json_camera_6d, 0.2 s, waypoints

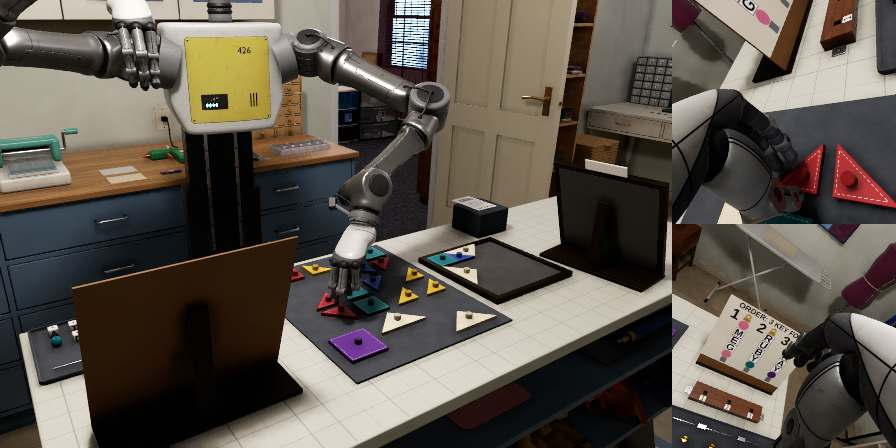R -339 -263 991, 0 93 36, 39 33 -86, 104, tips 9 -10 133, 25 112 135, 7 113 135, -11 113 131. L 19 148 1170, 0 93 36, 36 -33 87, 24, tips 15 -31 134, 25 -71 136, 6 -71 135, -11 -43 71. Base. Camera 1423, 0 -94 -35
{"right": {"position": [-0.339, -0.263, 0.991], "rotation": [0.920, -0.135, 0.367, 0.391, 0.330, -0.859], "gripper": 0.104, "thumb": [0.009, -0.010, 0.133], "index": [0.025, 0.112, 0.135], "middle": [0.007, 0.113, 0.135], "ring": [-0.011, 0.113, 0.131]}, "left": {"position": [0.019, 0.148, 1.170], "rotation": [-0.933, -0.130, 0.335, 0.359, -0.331, 0.873], "gripper": 0.024, "thumb": [0.015, -0.031, 0.134], "index": [0.025, -0.071, 0.136], "middle": [0.006, -0.071, 0.135], "ring": [-0.011, -0.043, 0.071]}, "base": [0.000, 0.000, 0.000]}

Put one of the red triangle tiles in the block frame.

{"right": {"position": [-0.339, -0.264, 0.991], "rotation": [0.920, -0.135, 0.367, 0.391, 0.328, -0.860], "gripper": 0.104, "thumb": [0.009, -0.010, 0.133], "index": [0.025, 0.112, 0.135], "middle": [0.007, 0.113, 0.135], "ring": [-0.011, 0.113, 0.131]}, "left": {"position": [0.012, 0.153, 1.166], "rotation": [-0.928, -0.136, 0.348, 0.374, -0.332, 0.866], "gripper": 0.024, "thumb": [0.015, -0.031, 0.134], "index": [0.025, -0.071, 0.136], "middle": [0.006, -0.071, 0.135], "ring": [-0.011, -0.044, 0.071]}, "base": [0.000, 0.000, 0.000]}
